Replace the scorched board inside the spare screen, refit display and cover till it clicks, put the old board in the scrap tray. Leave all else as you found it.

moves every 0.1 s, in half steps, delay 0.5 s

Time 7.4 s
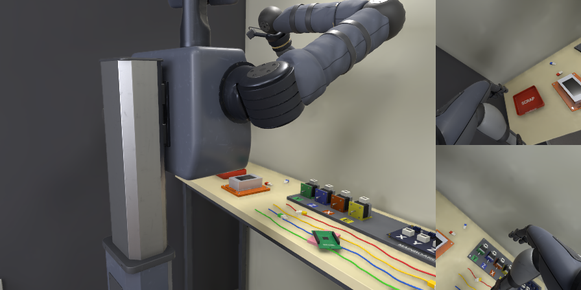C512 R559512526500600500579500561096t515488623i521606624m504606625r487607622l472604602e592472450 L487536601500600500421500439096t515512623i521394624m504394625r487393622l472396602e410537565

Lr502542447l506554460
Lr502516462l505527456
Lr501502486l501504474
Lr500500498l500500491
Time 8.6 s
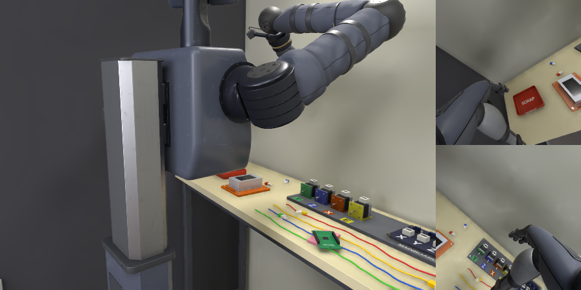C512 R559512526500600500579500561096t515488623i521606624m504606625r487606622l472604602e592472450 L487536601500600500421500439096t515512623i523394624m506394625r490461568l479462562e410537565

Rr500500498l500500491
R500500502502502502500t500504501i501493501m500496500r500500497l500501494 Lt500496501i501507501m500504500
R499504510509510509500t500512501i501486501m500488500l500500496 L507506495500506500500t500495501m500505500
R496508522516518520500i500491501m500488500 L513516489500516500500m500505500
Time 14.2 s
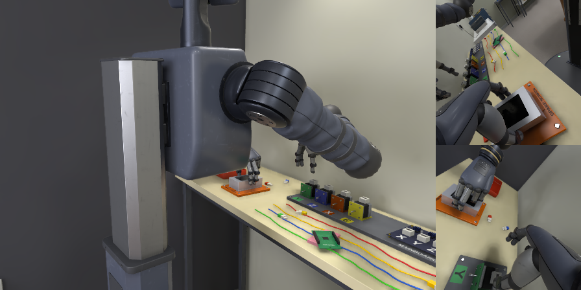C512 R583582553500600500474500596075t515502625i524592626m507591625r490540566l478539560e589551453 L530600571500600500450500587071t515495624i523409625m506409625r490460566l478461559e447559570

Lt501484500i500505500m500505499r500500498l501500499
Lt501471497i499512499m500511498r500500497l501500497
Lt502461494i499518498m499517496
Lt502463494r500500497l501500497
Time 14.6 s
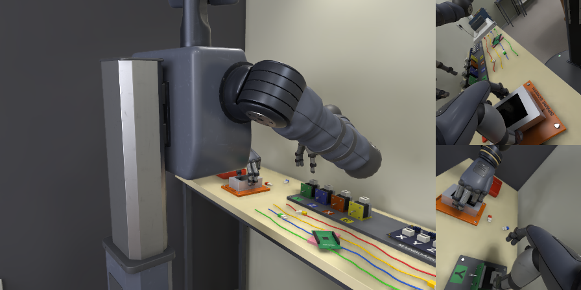C512 R583582553500600500474500596075t515502625i524592626m507591625r490540566l478539560e589551453 L530601571500600500450500587067t515496624i523415625m506414625r490460566l478461559e447559570

Lt503463493i499519498m500518496r500500497l501500498
L500498498r500500497l500500498
L500494498r500500497l500500498
L500486498
L500468498r500499497l500499498
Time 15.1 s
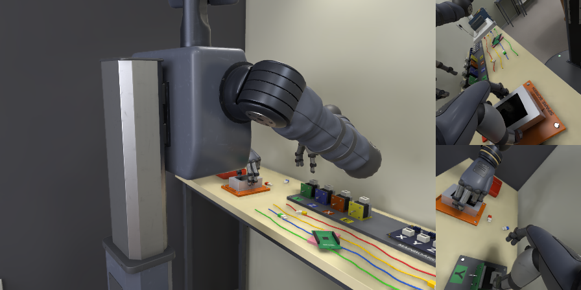C512 R583582553500600500474500596075t515502625i524592626m507591625r490540566l478539560e589551453 L530601571500600500450500587063t515493624i524415625m506415625r490460564l479461557e447559570

L500452500
L502446504
L507446511500498500500i498519498r499499498l500499498
R492502503 L519460532500492500500
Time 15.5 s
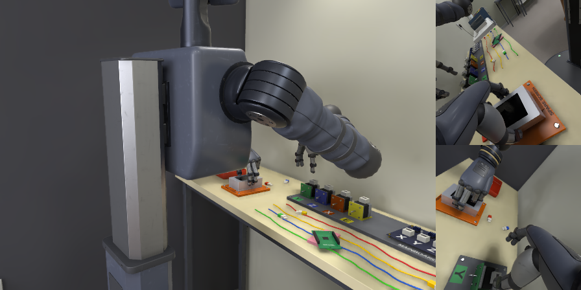C512 R583582553500600500474500596075t515502625i524592626m507591625r490540566l478539560e589551453 L530601571500600500450500587063t515493624i524415625m506415625r490460560l479461554e447559570

R479504508500498500500 L532476556500486500500
R452506517500492500500 L546494579500482500500t503463493r500498499
R429510525500490500500 L556508597500478500500
R408514532500488500500 L561514605500476500500
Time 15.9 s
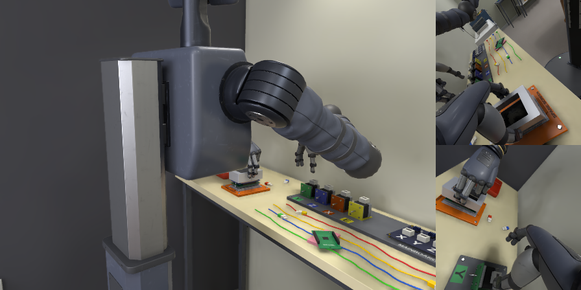C512 R583582553500600500474500596075t515502625i524592626m507591625r490540566l478539560e589551453 L530592571500600500450500587062t515493624i524415625m507415625r490459558l479460553e448556572

R396516535500486500500 L561518603502476500500
R391514537500484500500e475482546 L551526588502480500500
R391514537500484500500e489456547 L539536567502484500500
R396516535500486500500e486448551 L524550539
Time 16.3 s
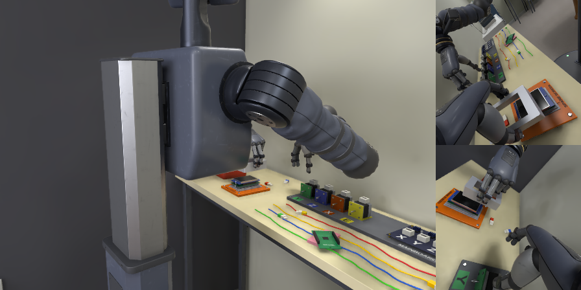C512 R578583555500600500471500596075t515502625i524592626m507591625r490540566l478539560e587552455 L537586583500600500442500582062t515493624i524415625m507415625r490458556l478459551e456554575

R400518533500486502500e476452552 L510558517502496498500
R416518529502488502500e471466543 L501554506
R437518521502492500500 L500540502
R465514510500496500500 L500522498502500500500
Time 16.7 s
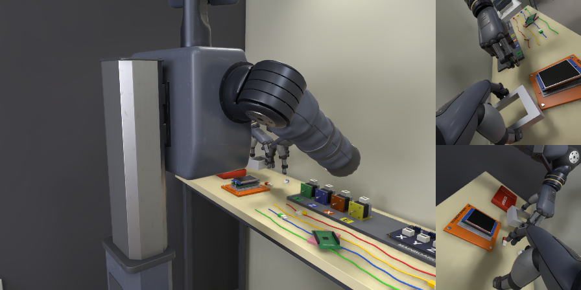C512 R556586562500600500461500592075t515502625i524592626m507591625r490540566l478539560e580552464 L549591604500600498430501571062t515493624i524415625m507415625r490457556l478459551e474549576

R486510502 L500510498
hold
hold
hold
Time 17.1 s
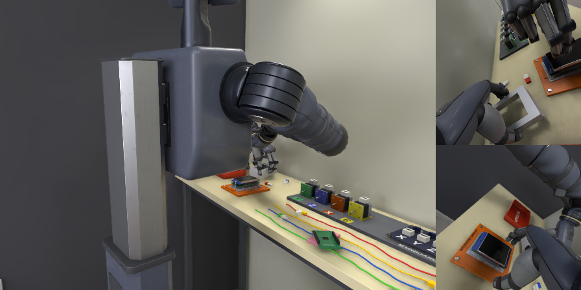C512 R535590570500600500452500588075t515502625i524592626m507591625r490540566l478539560e575542475 L552602610500600499426501568062t515493624i524415625m507415625r490457556l478459551e482548574

R500508504500498500500t500503500i500497500m500496500
R499516506i500496500m500495500
R500524504t500503500i500496500m500495500
R502526502t500503500i500496500m500495500
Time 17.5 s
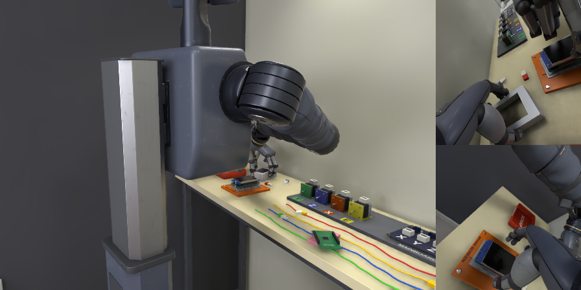C512 R530593571500600500450500587075t515502625i524592626m507591625r490540566l478539560e572542477 L552605609500600500426500568062t515493624i524415625m507415625r490457556l478459551e483549574

R500522502t500503500i500496500m500495500
R500514502t500503500i500496500m500495500
Rt500503500i500496500m500495500
Rt500503500i500495500m500495500
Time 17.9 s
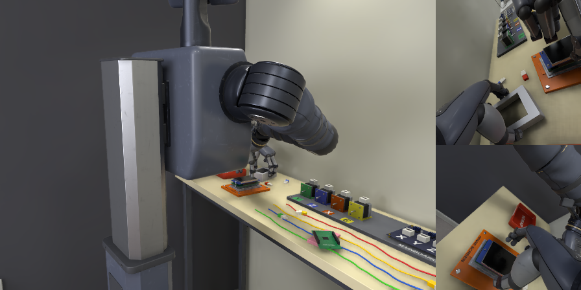C512 R530594572500600500449500586070t515504625i524589626m507588625r490540566l478539560e571543478 L552605609500600500426500568062t515493624i524415625m507415625r490457556l478459551e482549574

Rt500504500i500495500m500495500
Ri500495500m500495500
Rt500504500i500495500m500499500
R500500500500498500500t500499500i500495500
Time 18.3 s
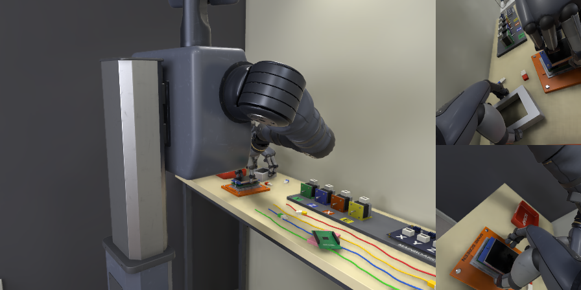C512 R530599572500600500449500586062t515507625i524584626m507582625r490540566l478539560e569545478 L552605609500600500426500568062t515493624i524415625m507415625r490457556l478459551e482549574

Rt500502500i500498500m500497500
Rt500510499i499496499m499494498r500501499l501500498
Rt500517498i499493499m499491498r500500497 Lt502472496i499515499m499514498
R500494498t501518498i499492499m500491498l501501497 L500500500t501490500i500505500m500505500
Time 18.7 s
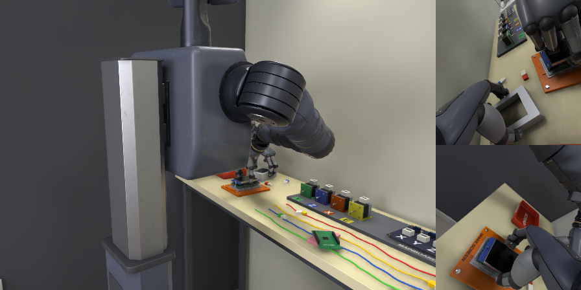C512 R530599572500600500449500586053t515510625i524578626m507578626r490540566l478539560e569545478 L552605609500600500426500568062t515493624i524415625m507415625r490457556l478459551e482549574

R502484500t501519498i500490499m500490498r500500497 Lt500501500i500499500m500499500
R502468500m500489497r500500497l501500497 Lt500502500i500498500m500498500
R506456497500502500500r500500497l500500498e522470500 Lt500503500i500497500m500497500
R525452491500504500500r500500497l500500498e539458492 L500490498t500503500i500496500m500496500
R550454483500508500500r500500497l500500498 L500476498t500505500i500494500m500494500r500502504l500500503
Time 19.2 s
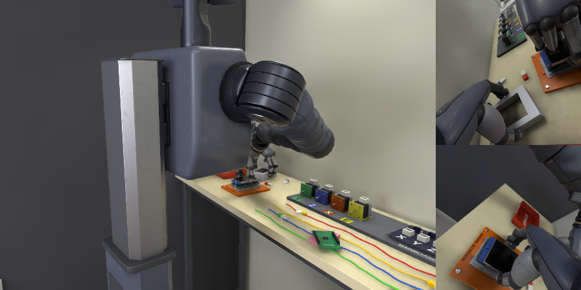C512 R530599572500600500449500586051t515511625i523577625m506576625r490540564l479539559e569545478 L552605609500600500426500568063t515493624i524415625m506415625r490457556l478459551e482549574

R579464472500512500500e551496459 L498460496t500503500i500497500m500497500r500501504l500501503
R603474463500514500500r500501498l500501498e554510445 L495450487500504500500t500501500r500502507l501502506
R615480458500516502500e553514439 L482454464500508500500t500499500l500501504
R617478456500516500500e551506439 L468466440500512500500r500500504l500500503
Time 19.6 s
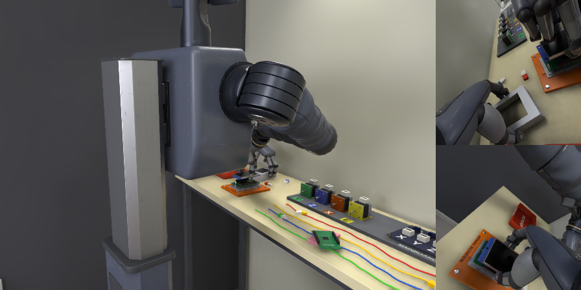C512 R530593572500600500449500586050t515511625i524576626m507576625r490540561l479540555e572542478 L552605610500600500426500568068t515496624i524413625m506413625r490457556l478459551e482549574

R617480456500516500500r499501499l500501499 L450484418500518500500t500499500r500500502l500500502
R613482460500516500500 L442494401498522500500r500500502
R596490466498514500500 L441500395498524500500t500499500
R575498472498512500500r500502499 L443502397498524500500r500500502l501500501e425512490
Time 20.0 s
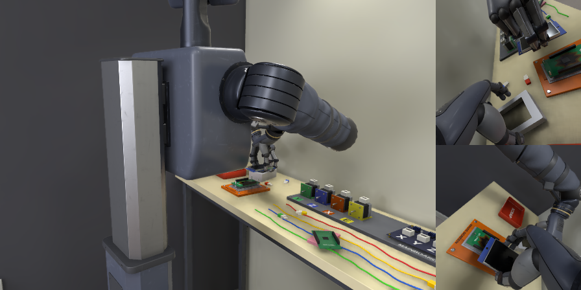C512 R546585567500600500456500590050t515511625i524576626m507576625r491540558l479540553e583539470 L552597608500600500427500568077t515500624i524408625m506408625r490459560l478460554e479548575

R546504483500508500500 L451506414498520500500
R521506494 L461510433498516500500
L478510461
L492510483498504502500
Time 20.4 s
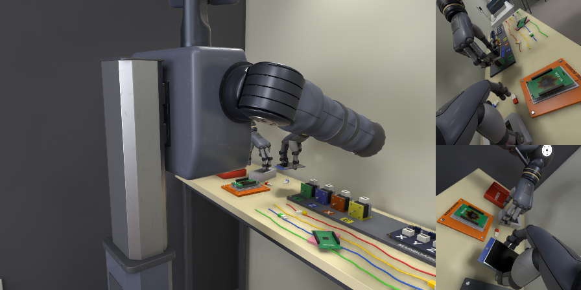C512 R572581558500600501468499595050t515511625i524576626m507576625r490541557l478541552e593539457 L542592592500600500436500577076t515499624i524408625m506408625r490459564l478460558e463555574

R500500500
L500502498
hold
hold
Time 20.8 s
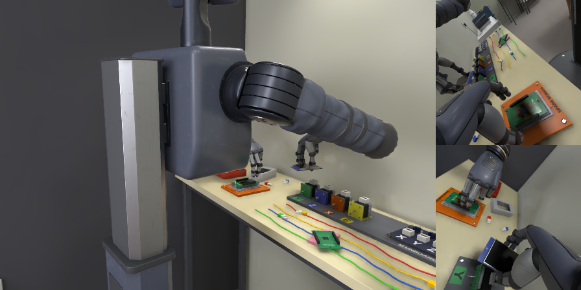C512 R583581554500600500474500596050t515511625i524576626m507576625r490543556l478542551e596539452 L532593573501600500449500586075t515498624i524408625m506408625r490459566l479460559e449557572

L500508500t500495500i500504500m500504500
L500516500t500494500i500505500m500505500
L500524498i500505500m500505500
L500528498t500495500i500505500m500505500
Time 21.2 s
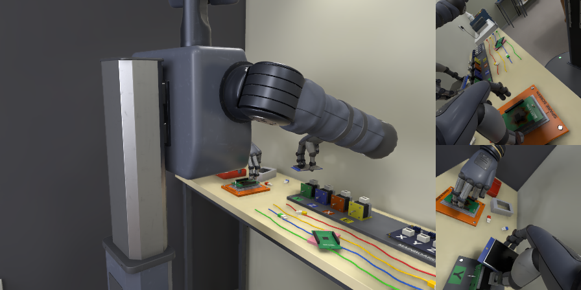C512 R584581554500600500473500596050t515511625i524576626m507576625r490543556l478542551e596539452 L530595571500600499450500587075t515498624i524408625m506408625r490459566l479460559e448557571

L500522500t500495500i500505500m500505500
L500512500t500495500i500505500m500505500
L500506500t499501500i500505500m500505500
Li500505500m500505500
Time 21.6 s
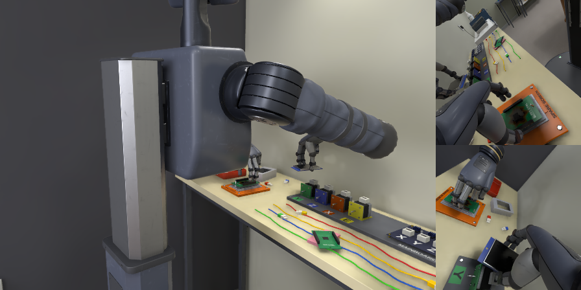C512 R583581554500600500473500596050t515511625i524576626m507576625r490543556l478542551e596539452 L530597571500600499450500587066t515494624i524412625m506412625r490459566l479460559e448558571

Lt500501500i500505500m500505500
Li500505500m500505500
Li500505500m500505500
L498500500t500498500i500501500m500501500
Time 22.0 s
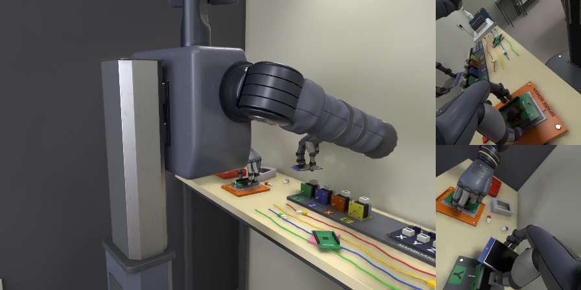C512 R583581554500600500473500596050t515511625i524576626m507576625r490543556l478542551e596539452 L530601571500600499450501587057t515490624i524418625m506418625r490459566l479460559e448559570

Lt501485499i499505499m500505498r500500498l500500499
Lt501473497i499510498m500510497r500500497l500500497
Lt502466494i498515497m499515495
L500494500r500500497
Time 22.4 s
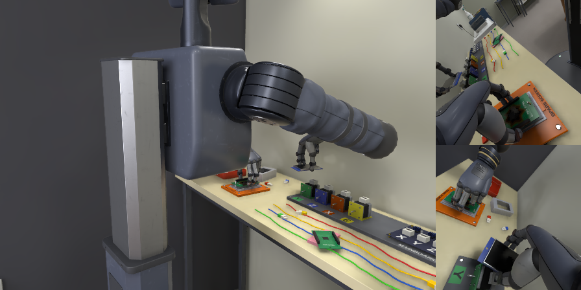C512 R583581554500600500473500596050t515511625i524576626m507576625r490543556l478542551e596539452 L531601571500600499450501587054t515493624i524424625m506424625r490459566l479460559e448559570

L500486500t503466493i499518496m499517495r500500497l501499498
L500472500i499518496l501499498
L500460500500498500500r500500497l501499498
L500452504500496500500t502466493l500500498
L497452512500490500500r500499497l500500498
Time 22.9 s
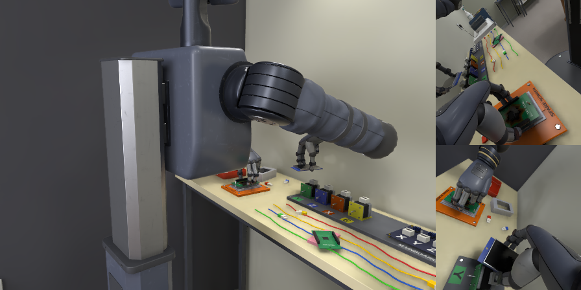C512 R583581554500600500474500596050t515511625i524576626m507576625r490543556l478542551e596539452 L530601571500600499450501587050t515489624i523424625m506424625r490459563l479460556e448559570

L491466529500476500500
L485480547500462500500r500499498l500499498
L477496562500450500500
Rt502519497i498490498m500491498l500500499 L474504574500440500500r499499498
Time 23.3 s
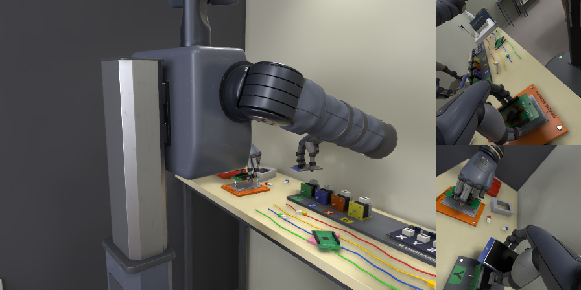C512 R583581554500600500473500596050t515511625i524576626m507576625r490543556l478542551e596539452 L530595571500600499449500586050t515489624i524425625m506425625r490459560l479459554e447558571

L474508578500436500500
L476508578500436500500
L476506578502436500500
L473506580502436500500
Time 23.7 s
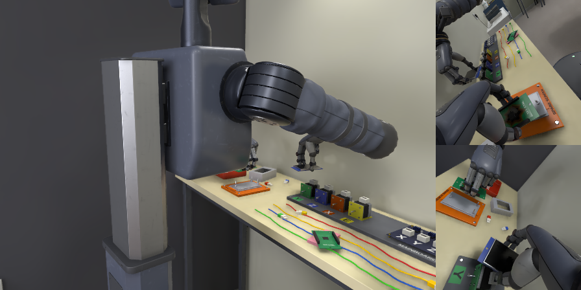C512 R584581554500600500473500596050t515511625i524576626m507576625r490543556l478542551e596539452 L528588579500600500432500573050t515490624i524425625m506425625r490458557l479459552e443554573

L474508578502438500500
L474508578502438500500
L476508576502438500500
L476510574500440500500
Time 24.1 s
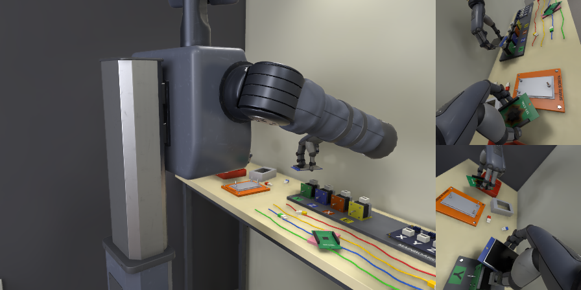C512 R583581554500600500473500596050t516511624i523576625m507576625r490543556l478542551e596539452 L522590596500600499406500533050t515490624i524425625m506425625r490458556l478458551e432550571

L481520560500450500500
L487534545502462500500
L493548523502478500500
L497554508
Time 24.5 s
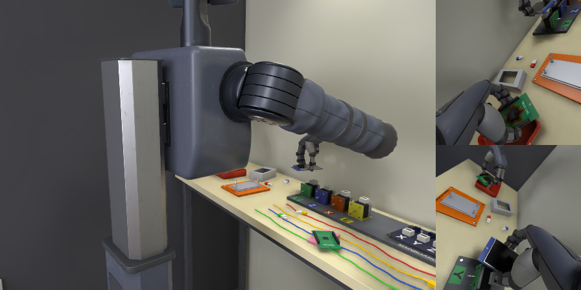C512 R583581554500600500474500596050t516511624i523576625m507576625r490543556l478542551e596539452 L516592613500600499401500486050t515490624i524425625m506425625r490458556l478458551e426547570

L498548500500498500500
L500534500
L500520498
Rt500519498i500491498 L502508500502500500500
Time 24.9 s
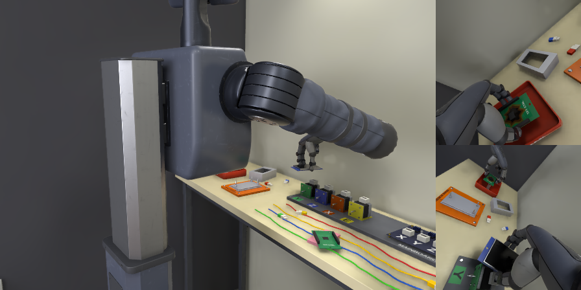C512 R583581554500600500474500596050t516511624i523576625m507576625r490543556l478542551e596539452 L513597625500600499412500453050t515490624i524425625m506425625r490458556l478458551e426549569

hold
hold
hold
L498502498t501482498i499508499m500508498
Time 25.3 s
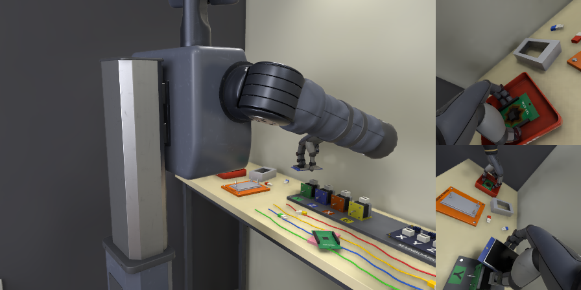C512 R583581554500600500473500596050t516511624i523576625m507576625r490543556l478542551e596539452 L512607626500600499413500451050t515490624i524425625m506425625r490458556l478458551e428553567

L498500498t500499500i500500501m500501500
L500494500t500502500i500499500m500499500
L500486500t500502500i500497500m500497500
L500466500t500503500i500496500m500496500
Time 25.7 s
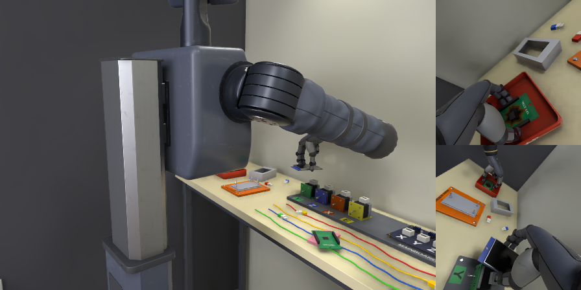C512 R583581554500600500473500596050t515511624i524576625m507576625r490543556l478542551e596539452 L512607626500600500413500451050t515490624i524425625m506425625r490458556l478458551e428553567

L502450496t500506500i500491500m500490500r500501502l500501501
L506446483500502500500t500508500i500487500m500487500r501503503l501503503
L514452463500504500500t500504500m500489500r500501506l500502505
L523468436500506500500r500501504l500501503
